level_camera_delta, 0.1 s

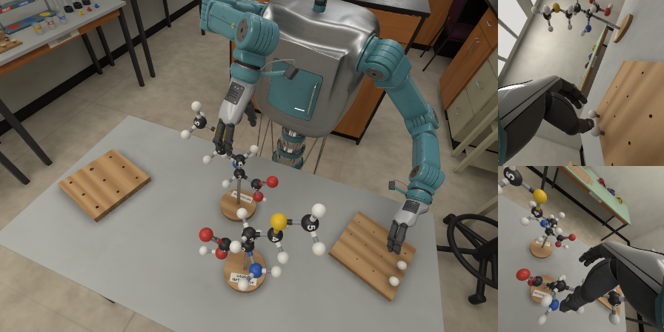R 0 433 458, 13 98 14, -61 19 -77, 87, tips 15 -4 125, 24 98 126, 6 98 125. L 460 692 299, -4 80 -60, 70 45 55, 33, tips 15 -23 124, 24 -71 125, 6 -71 125. Base. Camera 779, 4 77 64, 100 -5 0

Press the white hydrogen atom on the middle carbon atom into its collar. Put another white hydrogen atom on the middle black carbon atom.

R506535507510518495501t500501500i501500500m500500500 L518507490506494497499t500500500i500500500m500499500 B500500500
